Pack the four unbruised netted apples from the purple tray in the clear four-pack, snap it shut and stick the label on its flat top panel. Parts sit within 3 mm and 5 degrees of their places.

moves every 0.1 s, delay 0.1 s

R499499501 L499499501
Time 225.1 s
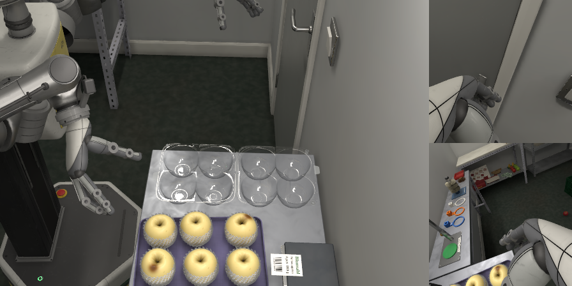C546 R456686405576564488457536417104t509490633i525612635m507613635r489613631e363650381 L518675538548564440425496434104t509510633i525388635m506387635r489387631e463669632

B499497500
B497488500
B495475500
B492462500
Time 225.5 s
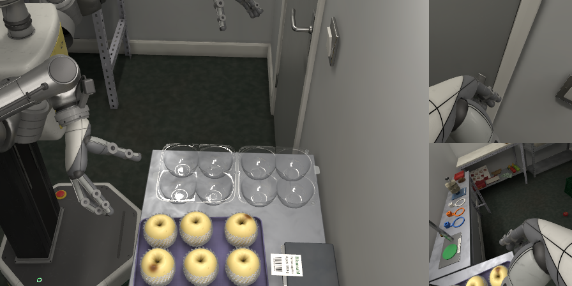C546 R455685402576564488457535417104t509490633i525612635m507613635r489613631e363650377 L518675535548564440425495434104t509510633i525388635m506387635r489387631e462669627

B489451500
B487443500
B486438500
B486434500
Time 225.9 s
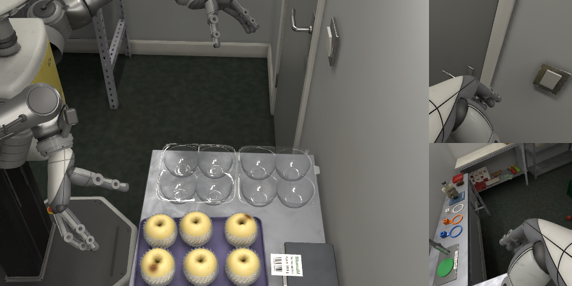C546 R451686382576564488457536417104t509490633i525612635m507613635r489613631e359650361 L514674515548564440425496434104t509510633i525388635m506387635r489387631e459669611

B486434500
B486436501
B487441500
B488447500
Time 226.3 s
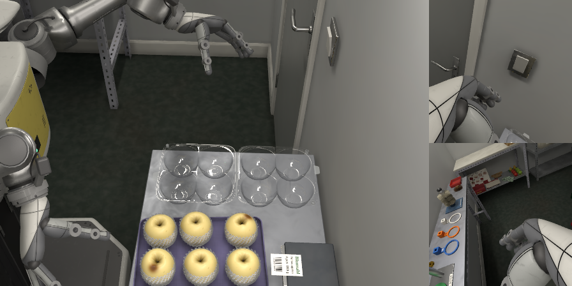C546 R445686352576564489457536417104t509490633i525612635m507613635r489613631e353650328 L508675484548564441425496434104t509510633i525388635m506387635r489387631e453669578

B490457500
B493469500
B496482500
hold
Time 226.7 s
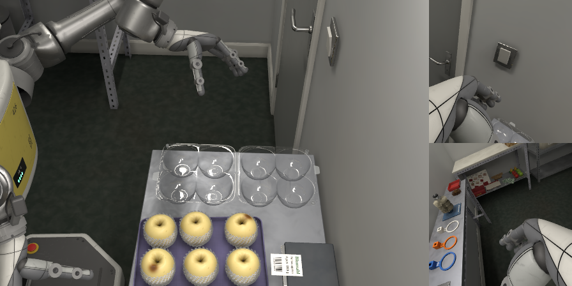C546 R442686337576564489457536417104t509490633i525612635m507613635r489613631e351651314 L505674470548564441425496434104t509510633i525388635m506387635r489387631e450670565

hold
hold
hold
hold
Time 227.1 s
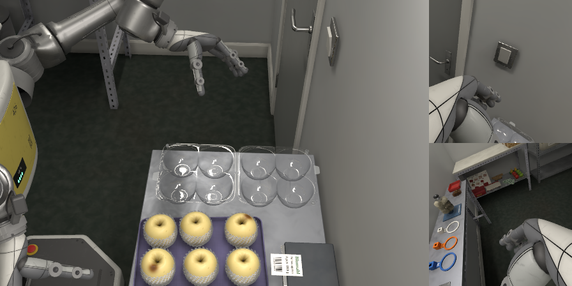C546 R443686339576564488457536417104t509490633i525612635m507613635r489613631e351650314 L505675472548564440425496434104t509510633i525388635m506387635r489387631e450669564

hold
hold
hold
hold
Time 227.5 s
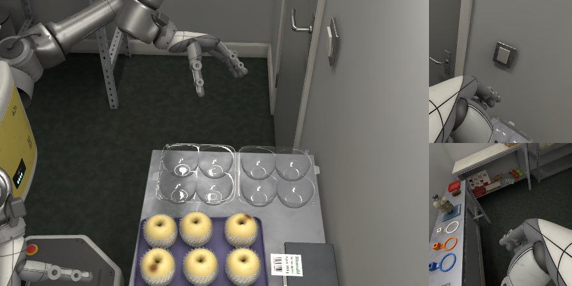C546 R443686338576564488457536417104t509490633i525612635m507613635r489613631e350650314 L505675471548564441425496434104t509510633i525388635m506387635r489387631e450669564

hold
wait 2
Lr499517501
Lr499546491
Li501500500r500566460
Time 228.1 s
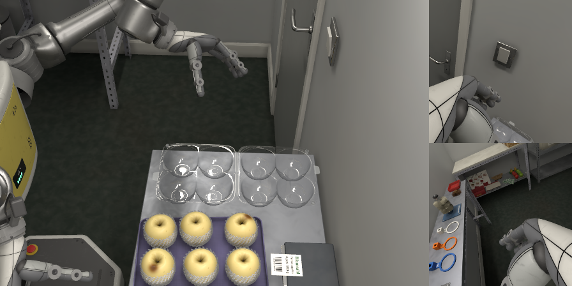C546 R443686338576564488457536417104t509490633i525612635m507613635r489613631e350650314 L505675471548564441425496434104t509510633i525388635m506387635r488391632e450669564

Lr501549443
Lr502521453
hold
Lr501500494
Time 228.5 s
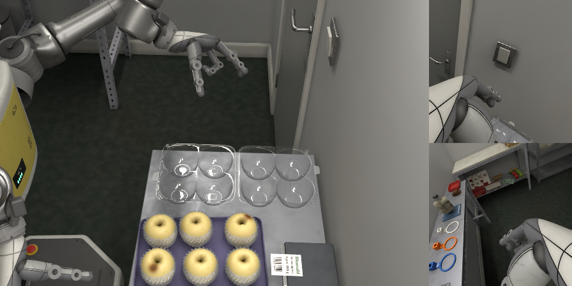C546 R443686338576564488457536417104t509490633i525612635m507613635r489613631e350650314 L505675471548564441425496434104t509510633i526388635m506387635r489457575e450669564

Lt500497501i500502501m500501500r500500498
L500501497502502500500t501494501i500505501m500505500
L501503491505505499500t501494501
L502505485509509498500i500502500m500505500
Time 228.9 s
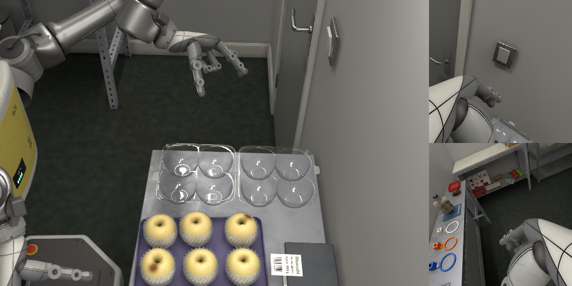C546 R443686338576564488457536417104t509490633i525612635m507613635r489613631e350650314 L505675470547565441424497436098t509506634i526393637m506390635r489457572e451669563

L502506480512512498500t500497499i500497498m500505500
L503507477513513498500
L503507477514513498500t500501500i500493498m501500500
L503508477514513498500t500494501i500496499m500504500r500500499
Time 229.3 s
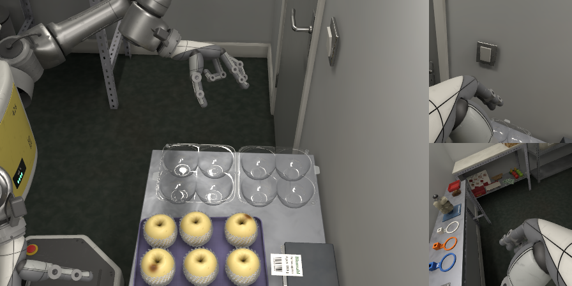C546 R443686338576564488457536417104t509490633i525612635m507613635r489613631e350650314 L507678461540574446414509449089t510502634i525397637m506396635r489457572e454668557

L503507477513513498500t500499500i500492498m500501500
L503508476513513498500i501497498
L503507476513513497500
L503508476513513497500i500501499m500499500
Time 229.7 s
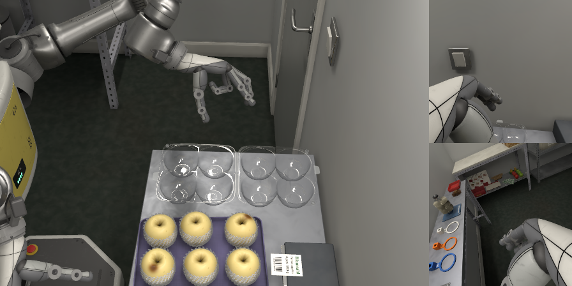C546 R443686338576564488457536417104t509490633i525612635m507613635r489613631e350650314 L508682452532583455407520469090t510501634i525393637m507397635r489457571e457666550

L503508477513514498500
L502508476514514498500i500496498
L503508476514513498500i501494498
L503507476513513498500t500492501i500494499m500504500
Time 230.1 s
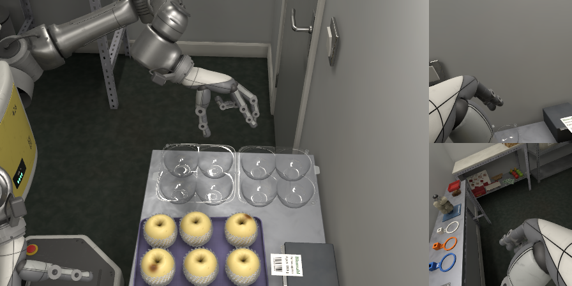C546 R443686338576564488457536417104t509490633i525612635m507613635r489613631e351650314 L509686443528589465404526489088t510501634i525397637m507396635r489457571e459665543

L503507476513513498500t500485501i500498500m500507500r500500497
L502508477513513498500t500502500i500493498m500499500r500500501
L502509476513513497500i500499499r500500501
L502508476513513497500
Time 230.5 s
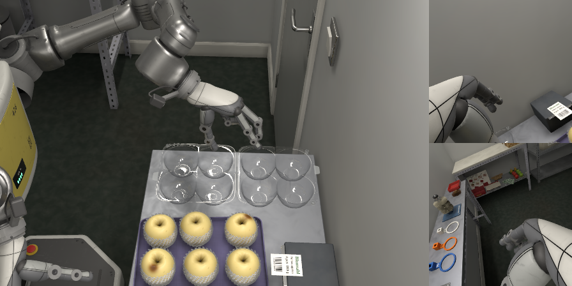C546 R443686338576564488457536417104t509490633i525612635m507613635r489613631e351650314 L511690432524595480405528516084t511495635i525392636m507399635r489457570e462663531

L502508476513513498500i500502499
L502508476513513498500i500504500
L502509476513514498500t500498500i501500500m500501500
L502509477513514497500t500501500i500502500m500499500
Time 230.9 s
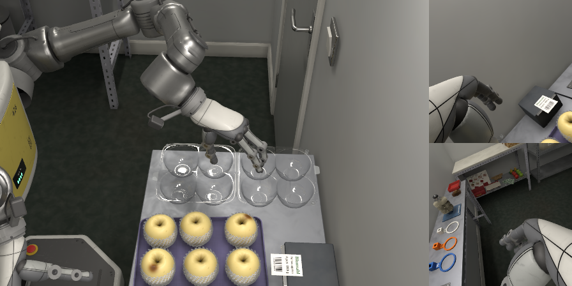C546 R443686338576564488457536417104t509490633i525612635m507613635r489613631e351650314 L512694422525597494411525538090t510501634i525395636m507396635r489457571e463663520

L502509477513513497500t500501500i500502500m500499500
L501510478513513498500t500501500m500499500
L501510478513513498500
L501511480513513498500m500501500
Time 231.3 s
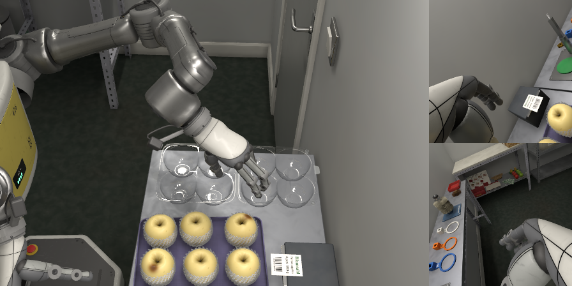C546 R443686338576564488457536417104t509490633i525612635m507613635r489613631e351650314 L513699413528596508421518559090t510502634i525396636m507396635r489457571e464663508

L501511481513513497500
L501514479512512498500
L502518477510510498500
L503525473507507499500
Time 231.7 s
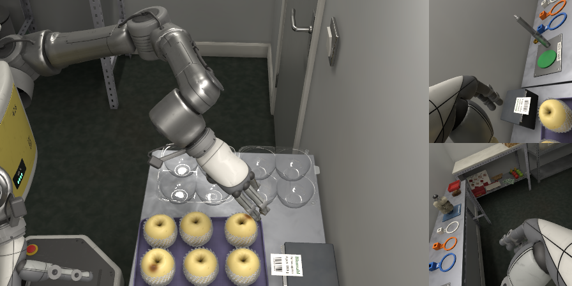C546 R443686338576564488457536417104t509490633i525612635m507613635r489613631e351650314 L515704404532592520433507574089t510502634i525396636m507397635r489457571e463664497

L503532470e499524465
L503532474e499525470
L501527482e498517480
L500515491e498508489
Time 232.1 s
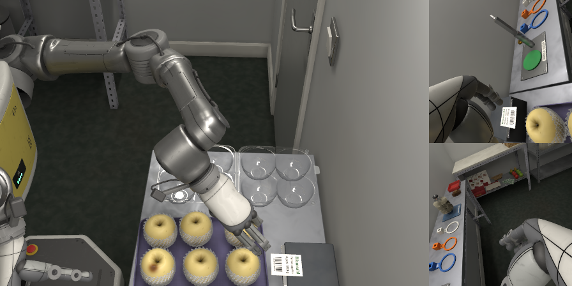C546 R443686338576564488457536417104t509490633i525612635m507613635r489613631e351651314 L517717393534591523437504577089t510502634i525396636m507397635r489457571e462672485

Le499504495
L499499501499500499500
hold
L499500501t500501500i500499500m500499500
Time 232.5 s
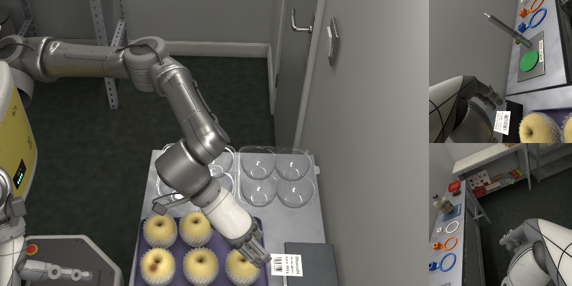C546 R443686338576564488457536417104t509490633i525612635m507613635r489613631e351651314 L517719392534591522437505577089t510502634i525396636m507397635r489457571e462673484

L498509501
L497520501
L497529501
L498534501500499500500
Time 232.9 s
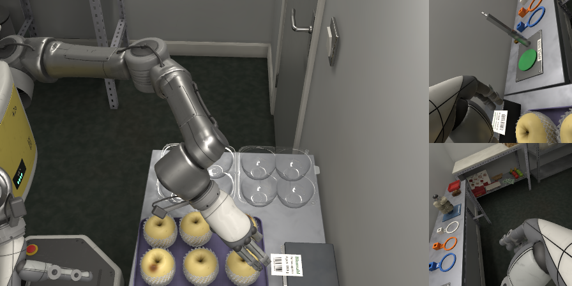C546 R442686338576564488457536417104t509490633i525612635m507613635r489613631e351651314 L516725391535591522437505577091t510503634i525395636m507396635r489457571e463676485

L498532501
L497528501
L498523501e501517499
L499521501
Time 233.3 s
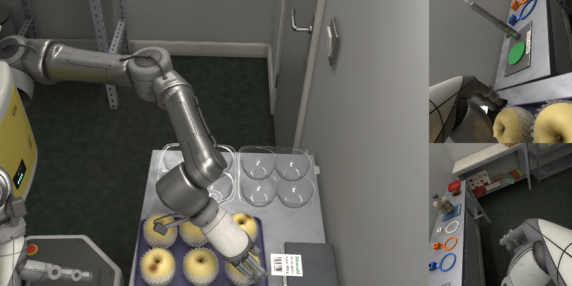C546 R443686338576564489457536417104t509490633i525612635m507613635r489613631e351651314 L516738391534591523436505577091t510503634i525395636m507396635r489457571e464682484

L499513501
hold
hold
Lt500499500m500501500
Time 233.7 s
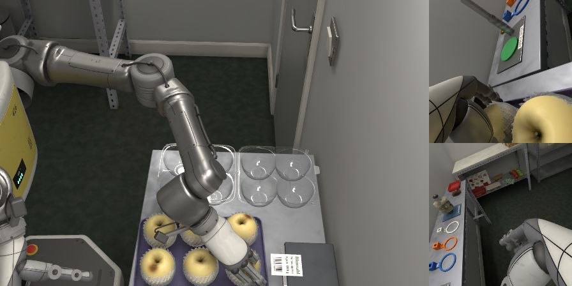C546 R443686338576564488457536417104t509490633i525612635m507613635r489613631e351651314 L516743391534591522436505577091t510503634i525395636m507396635r489457571e464685484

Lt501496500i500504500m500505500
Lt501493500i500508500m500508500
Lt502491500i500510500m500510500
Lt502490500i500510500m500510500
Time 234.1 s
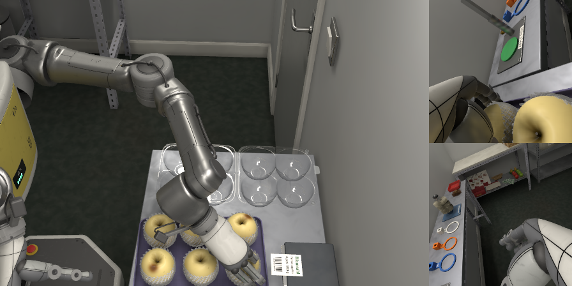C546 R443686338576564488457536417104t509490633i525612635m507613635r489613631e351651314 L516743391534591522436505577077t511496634i525403636m507403635r489457571e464685484

Lt502489500i500510500m500511500
Lt500494500i500502500m500503500
Lt501485500i500505500m500506499r500500497
Lt501478499i499508500m500510498
Lt501478499r500500497
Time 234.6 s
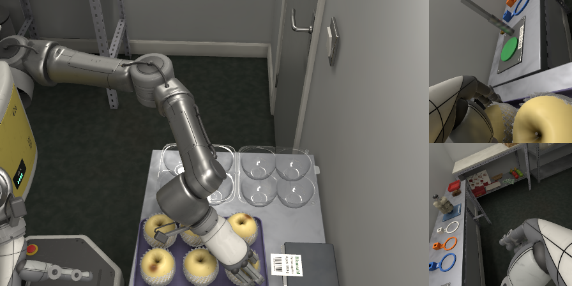C546 R443686338576564489457536417104t509490633i525612635m507613635r489613631e351651314 L516743391534591522436505577072t511494634i526406636m507405635r489457569e464685484

Lt501479499i499509500r500500497
Lt501479499m500511499r500500497
Lt501479499r500500497
Lt501479499r500499497
Lt501479499r500499497
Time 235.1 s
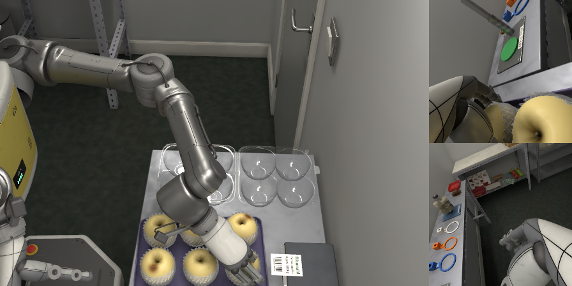C546 R443686338576564488457536417104t509490633i525612635m507613635r489613631e351651314 L516743391534591522436505577072t511493634i526407636m507405635r489456564e464685484

Lt501479499r500499497
L498497502t501479499
L498496502t501479499r500499498
Lt501479499
